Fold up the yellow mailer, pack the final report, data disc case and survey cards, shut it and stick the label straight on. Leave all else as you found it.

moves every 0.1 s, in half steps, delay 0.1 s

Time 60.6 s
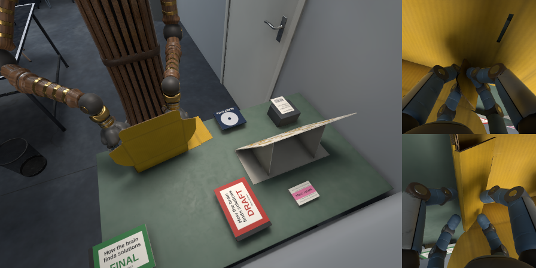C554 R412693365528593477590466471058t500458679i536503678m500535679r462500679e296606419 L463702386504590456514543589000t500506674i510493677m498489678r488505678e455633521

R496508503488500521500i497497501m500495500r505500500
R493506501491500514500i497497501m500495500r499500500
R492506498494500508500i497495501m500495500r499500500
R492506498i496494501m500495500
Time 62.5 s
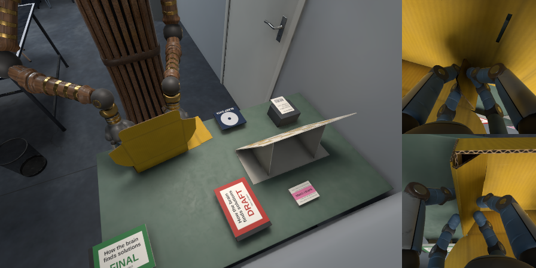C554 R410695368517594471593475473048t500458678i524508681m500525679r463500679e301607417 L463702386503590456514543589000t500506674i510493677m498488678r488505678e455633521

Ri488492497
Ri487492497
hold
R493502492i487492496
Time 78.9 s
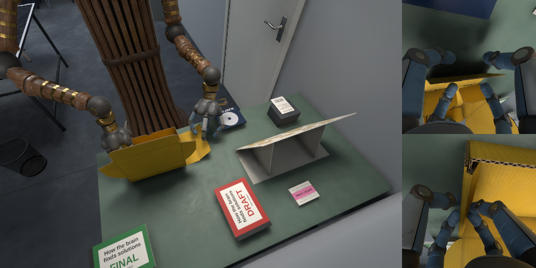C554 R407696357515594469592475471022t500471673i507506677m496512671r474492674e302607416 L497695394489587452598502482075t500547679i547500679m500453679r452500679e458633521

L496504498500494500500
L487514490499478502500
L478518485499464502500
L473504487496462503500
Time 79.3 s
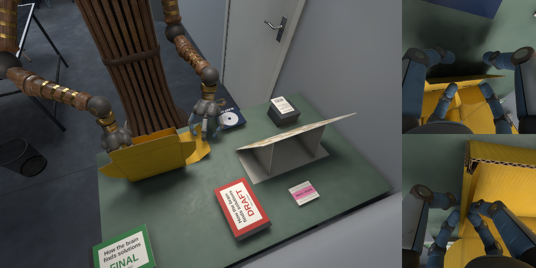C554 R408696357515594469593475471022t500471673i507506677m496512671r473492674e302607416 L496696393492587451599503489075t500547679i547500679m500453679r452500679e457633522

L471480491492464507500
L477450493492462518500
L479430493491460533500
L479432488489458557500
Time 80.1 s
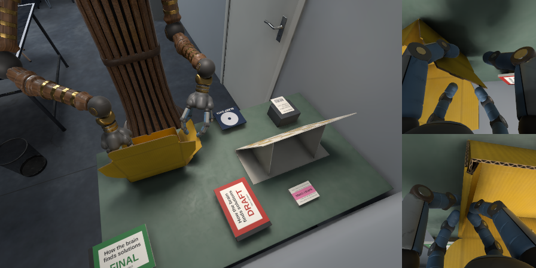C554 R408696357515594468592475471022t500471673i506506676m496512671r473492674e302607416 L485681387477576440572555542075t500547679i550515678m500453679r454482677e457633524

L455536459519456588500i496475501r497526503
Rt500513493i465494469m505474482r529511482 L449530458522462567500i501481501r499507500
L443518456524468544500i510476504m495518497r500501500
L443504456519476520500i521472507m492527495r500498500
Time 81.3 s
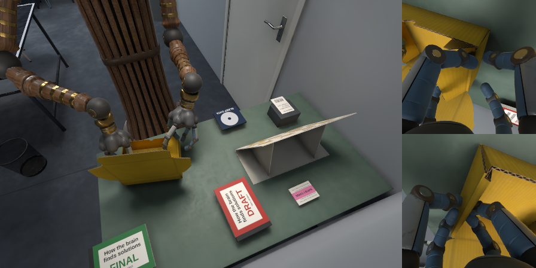C554 R405697355513594467593477470017t500473672i503505675m491510670r475486673e303606415 L465686374477587457543549576095t500547679i518526664m524433679r452500679e456632505

L477544478505472465500m458557481
L485540480496472480500m454558480
Lm451556479
Lm449555478
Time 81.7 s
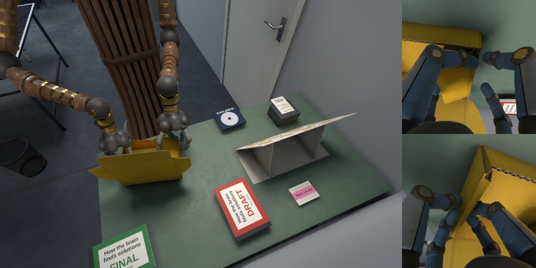C554 R405697355513594467593477471017t500474672i503505675m491510670r475486673e303606415 L462688374502595468553527580090t500547679i518526664m528437678r452500679e453631499

Rt500514493i466495470m509475482r531514482 Lm449553478
hold
L505538469479482501500e491504515
L509538423479504501500
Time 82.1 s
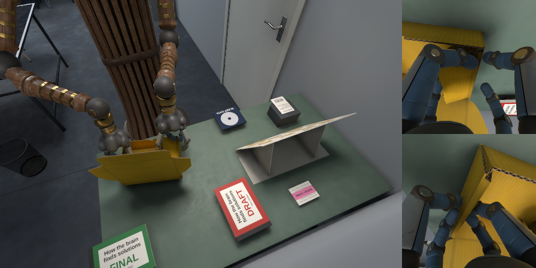C554 R405697355513594468593477470012t500476671i500502674m489507669r479487672e303606415 L461688373503595470552524582085t500547679i519525663m528443679r452500679e453630497

Rt500512494i468498471m511476483r527514483 L516534390479516508500
Ri467498471 L518526423477506525500i568448510
Rt500511495 L516522466476490542500t500488498m448534481
Ri468497472m513475483r525516485 L517518488475480553500t500486497m447533481
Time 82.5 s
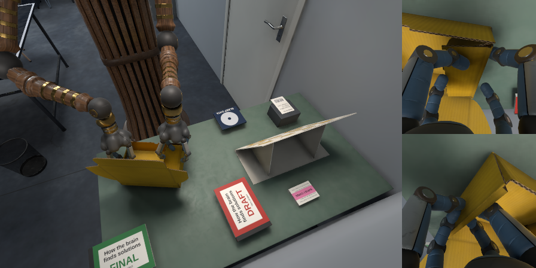C554 R406698356513594468593477470009t500479670i499503673m487507669r483484670e303607415 L463687360491595470564528571081t500558680i527511666m529457677r452500679e453626483

Rt500511495 L518514489475478559500t500484497i564464509m447532481
Rt500512494i466497471m513474482r526516484 L520512490477476564500t500483497i562481507m447531482
Ri464497471 L518510489479474563500t500481497i558496508m446531482
Ri463497472m513474481r526516483 L510510493478474556500t500481496i525508505m468511492
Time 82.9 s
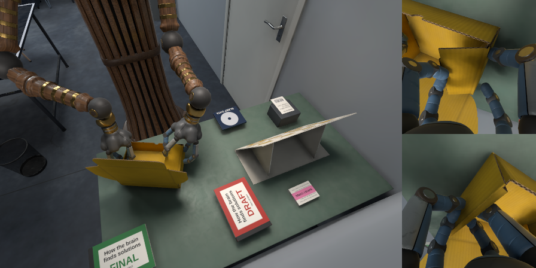C554 R406697356513594468593477470008t500479671i498503674m487507670r483484671e303607415 L467685359458584465549553570071t500556680i555472674m514465675r452500679e459625480

L499496502478480543500t500484497i472522503m512478512
Rt500513493i462498470m514474481 L489496506t500486497i461525502m520471516
L483498503492492512500i469518499m516477511
Rt500514493i462497468 L482502500t500491498i473514498m509487505
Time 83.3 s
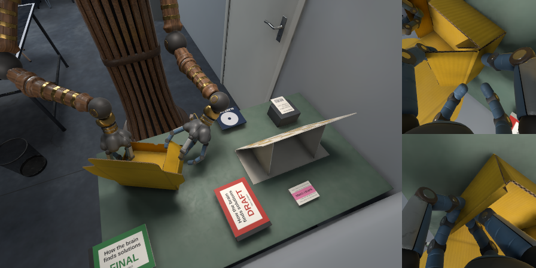C554 R406697356512594468593478470008t500478671i497503677m486506670r483483671e302607415 L471685358443567453525569568061t500545679i571486680m491465674r452500679e461626483

Li471513497
Ri461497466 L483504499497498505500t500488496i470513496
L476506495503502495500i479509495
L468510494509504480500i489505497
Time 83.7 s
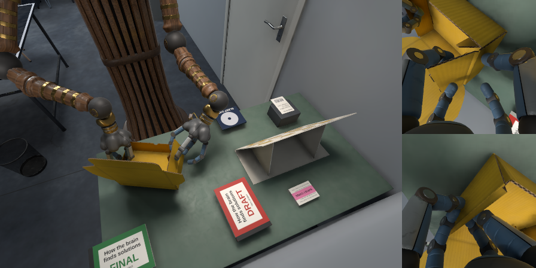C554 R406697356512594468593478470008t500478672i497503677m486505670r483483671e303607415 L471685359443567451524570567070t500542678i544501678m500453679r452500679e461626484

L463512494512504466500t500498500i495502499
L460518497510502456500t500499500i497501500
L459520498509500451500t500500501i499496501m505498501
L461522499510500450500t500502501i500492501m506498501
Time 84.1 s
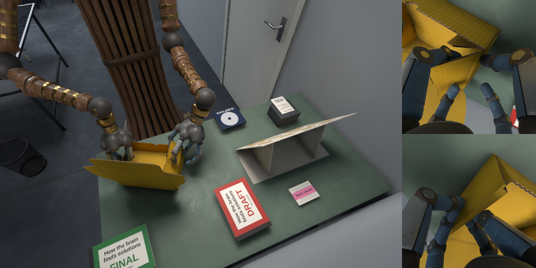C554 R406697356512594468593478469008t500478672i497503677m486505670r483483671e303607415 L468687358463582456543557570067t500541677i540510676m494454678r452500679e458627486

L463526498512500455500t500504501i501489501m507497502
L468528498513498462500t500505501i502487501
L474528499513498477500t500506502i502486501m511497504
L480526500512496493500t500506502i500485500m513495505
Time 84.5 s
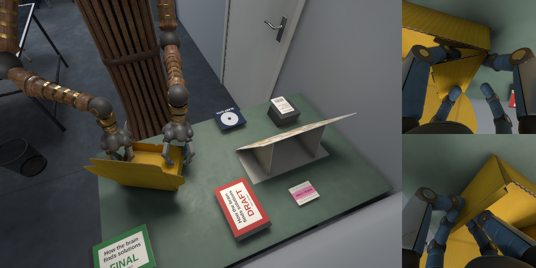C554 R406697356511594468593478469008t500478672i497503677m486505670r483483671e303607415 L465689357494590457560538571067t500542677i545511678m490455675r452500679e453629490

Lt500506502i498491500m514493506
Lt500505502m514490506
Lt500504502i495499499m515488506
Lm516486506
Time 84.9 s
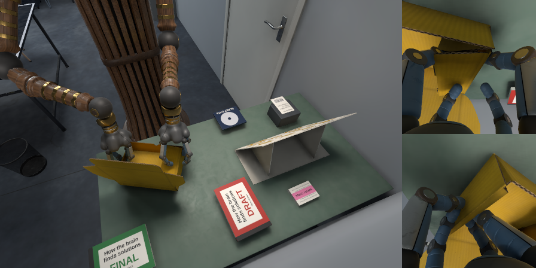C554 R406697356511594468593478469008t500478672i497503677m486505670r483483671e303607415 L464689356500591458561533572068t500547678i551496680m493459676r452500679e452628489

Lt500503502i493501498m517484506
L488522507i492501498m518482506
L488508507i491502498m519481506
L488490507i491502498m520479506
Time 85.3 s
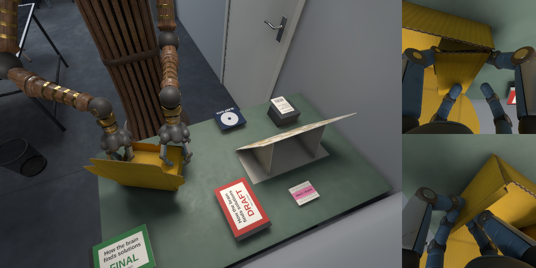C554 R406697356511594468593478469008t500478672i497503677m486505670r483483671e303607415 L464689356500591458560533573069t500548679i551497679m493459676r452500679e452628489

L488466507t500501500i491502498m521480505
L493440510t500498499i492501498m522482503
L509426518t500496498m520486501
Rt500515492i460497467m515474481r527517483 L529426529508504502500t500494498i492501498m518490500
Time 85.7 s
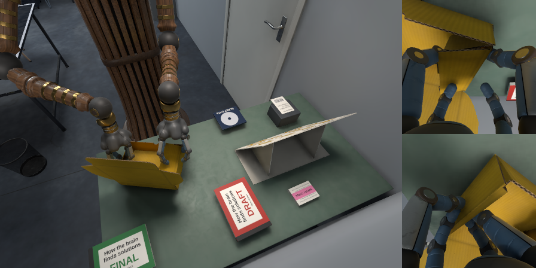C554 R406697357512594468593478469007t500479672i497503677m486505670r484483671e303607415 L464681357499591459559534573087t500553681i549500679m500447681r452500679e452628490

L557442533t500495498m514496499
Ri460497466m514473480r527517482 L580462533m509501499
Ri459496464r528516481 L583482530i492504498m508504499
L577496525i490506497m510506498
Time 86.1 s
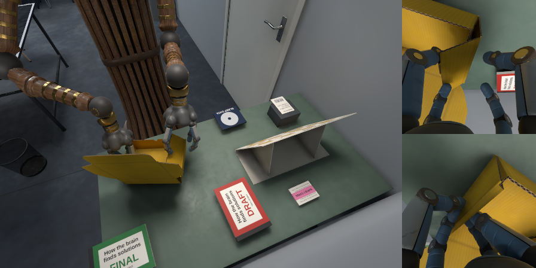C554 R408697358514594469593476471007t500479672i497504678m486506671r484484672e303607416 L475668363499592460559533574087t500547679i550496680m507440682r452500679e455629490

L562502518t500501501i488506497m509507498
L549502514i487507496m509507497
L528500511i485508496m508506498
L512500508i484508495m507504498
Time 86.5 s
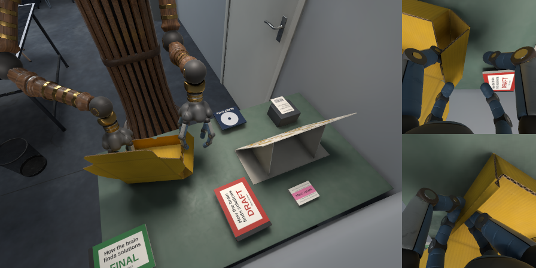C554 R408697358515594469593476472008t500479672i497504678m486506671r484484672e303607416 L488668366498592460558533574080t500548679i553496680m506449680r452500679e458628490

Li484508495m506503499
Li483508494m505501499
Li483508494m505501500
Li483507494m505500501
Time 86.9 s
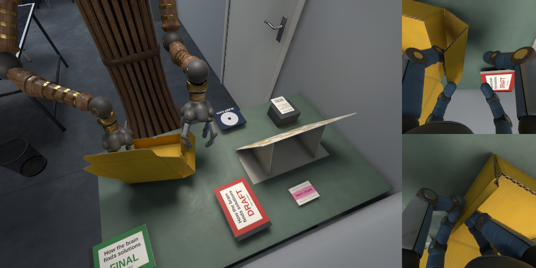C554 R408697358515594469593476472008t500479672i497504678m486506671r484484672e303607416 L489668366498592461559533574075t500548679i551499680m503453678r452500679e458628490

Li483507494m505499501
Lm505498501
Li484506493m506497501
Li484506493m506496501
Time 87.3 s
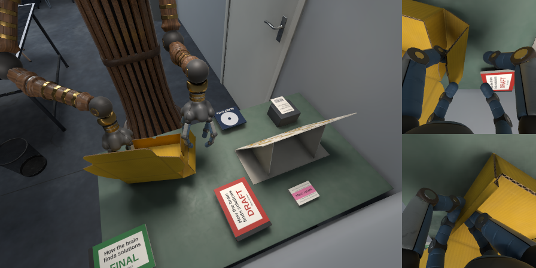C554 R408697358515594469593476472008t500479672i497504678m486506671r484484672e303607416 L489668366498592460559533574073t500548679i549500680m500455678r452500679e458628490

L500504513503500499500m507495502
L499508526503496499500
L494512546505490498500m507494502
L490516564505484498500m508494502
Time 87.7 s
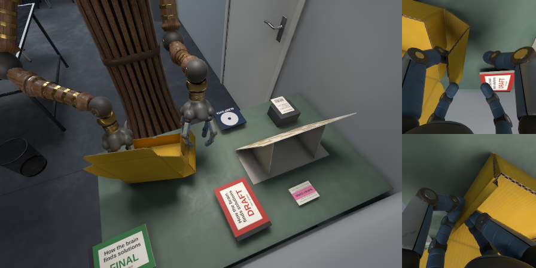C554 R408697358515594469593476472008t500479673i497504678m486506671r484484672e303607416 L489668368499591460556534575074t500548679i547500679m499455678r452500679e457629493

L484520576505480498500
Rt500517490m513471478r528514480 L479522583504478500500m508494502
L475522583504478500500m509495501
L469524580504478500500i487507494m509495501
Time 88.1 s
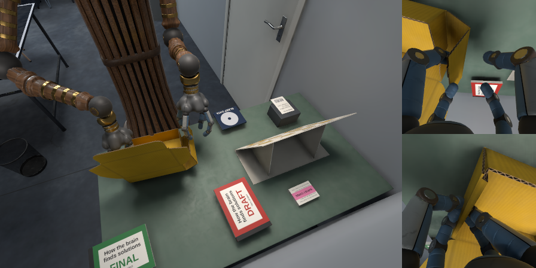C554 R408697358515594469593476473011t500477673i499504679m489508672r485485672e302607415 L485672383506592460542534584076t500548679i546499679m499453679r452500679e456632508

Rr527515480 L467524575505480498500
L468524569505480498500i488508495
Rm508467475 L474522556504476500500i488509495m510497501
L480520544504472502500m510497500e506500529
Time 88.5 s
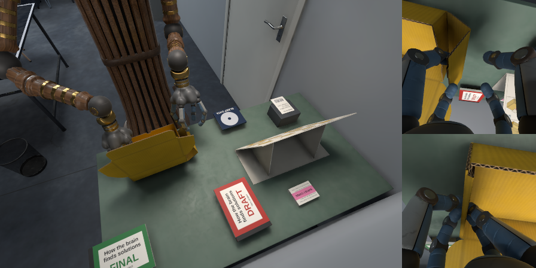C554 R408696358516594469593476473014t500476674i502503680m493510674r486487672e302606415 L479676398514592462525534591077t500548679i546498678m499451679r452500679e455633525

L487518533506466501500i490509496
L489514528504464500500i492507497m509500499
L485508528504476500500i494505498m507502499
L480502533i497503499m504503499
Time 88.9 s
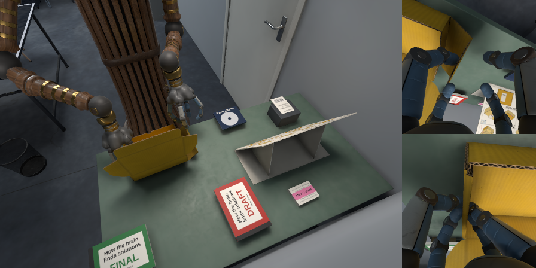C554 R409697358516594469593476473014t500477674i503503681m494511674r487487672e302607415 L476680405523592468499533594081t500548679i541504676m504448680r452500679e455633530

L481500542i499502500m503504499
L485496551500502500500i505497502
L508488554i509494503m494502500
L534480549i508494503m492501500
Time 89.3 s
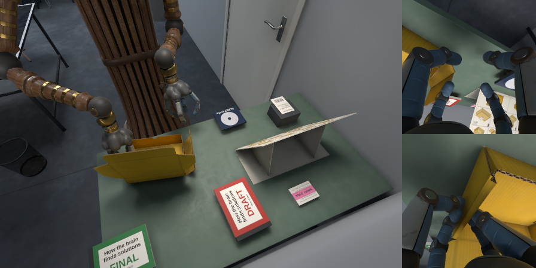C554 R408697358515594469593476472011t500479673i500504679m490509674r487486671e303607415 L472680414524592470495532595077t500548679i539506676m508451679r452500679e456632537

L560474537
L571468522i503498501
L550478512
L518492504
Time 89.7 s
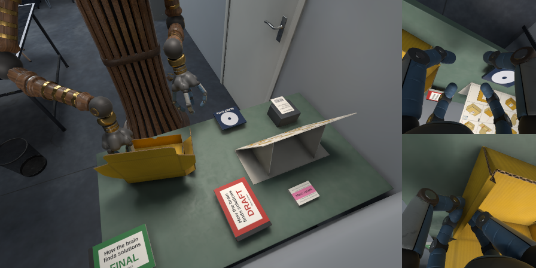C554 R408697358514594469593476471011t500479673i500504679m490509674r487486671e303607415 L483674422524592470496532595077t500548679i547501679m500452679r452500679e457631544

hold
hold
R497512501 L509502486496508505500
R499514502 L521508470490520511500
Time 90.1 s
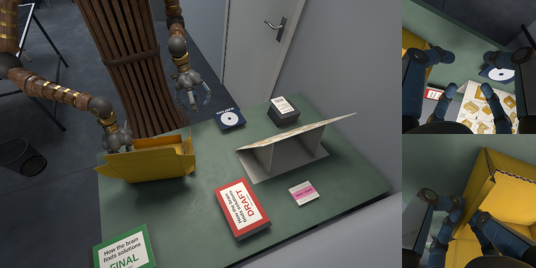C554 R408697358514594469593476471011t500479673i500504679m490509674r487486671e303607415 L486673422524592470496532595077t500548679i548500679m500452679r452500679e456631544

R499516502 L528512458485528517500
R497518501 L533512449482532520500
R497520501 L536512442479536521500
L537514440477536520500
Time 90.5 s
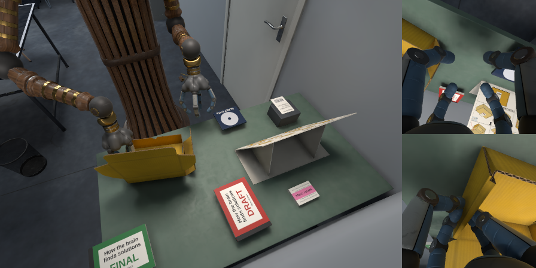C554 R408697358514594468593476471011t500479673i500504679m490509674r487486671e303607415 L491676413507591459509541591077t500548679i548500679m500452679r452500679e457632540

L538514438477536520500
R497520501 L538512438479536521500
L538512438478536523500
L536514437479536521500
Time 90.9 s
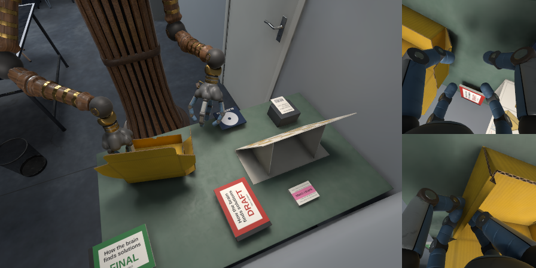C554 R408697358514594468593476471011t500479673i500504679m490509674r487486671e303607415 L498679399479582447525557579077t500548679i548500679m500452679r452500679e458633524

L535514439480534519500
L531512439481532518500
L519514431484528515500
L504516420488522512500
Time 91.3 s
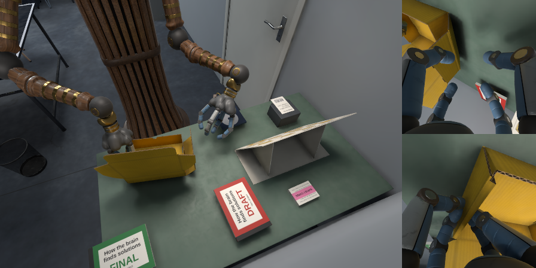C554 R408697358514594468593476471011t500479673i500504679m490509673r487486671e303607415 L504681386452568444533573560077t500548679i548500679m500452679r452500679e464630498

L488516426495514506500e525464413
L479514442499504502500e508476444
L464514463507496510500
L451514482511490523500
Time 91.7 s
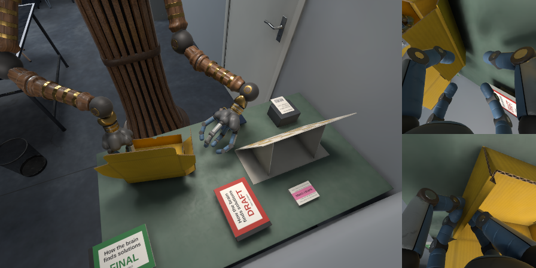C554 R408697358514594468593476471011t500479673i500504679m490509673r487486671e303607415 L503685370441561446534579551077t500548679i548500679m500452679r452500679e470623479

L446510488511490527500
L446504488511494525500
L449498487510494516500
L450494488509494509500
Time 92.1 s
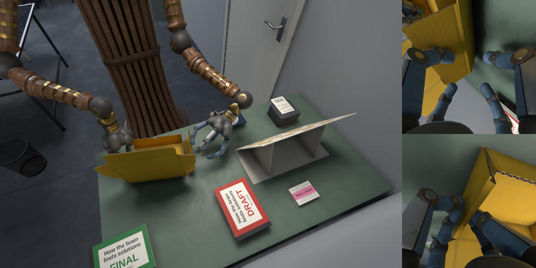C554 R408697358514594468593476471011t500479673i500504679m490509673r487486671e303607415 L491687366434554448517579559077t500548679i548500679m500452679r452500679e469622476

L450494488506496505500
L451494486505496504500
L455496488504496502500
L459498489503498499500
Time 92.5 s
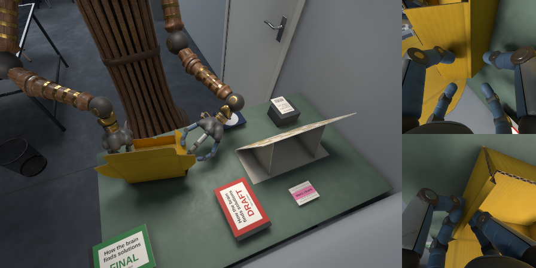C554 R408697358514594468593476471011t500479673i500504679m490509673r487486671e303607415 L481685363433553448510576565077t500548679i548500679m500452679r452500679e464624479

L470498493
L481498498502498496500
L489498499
Lt500500499
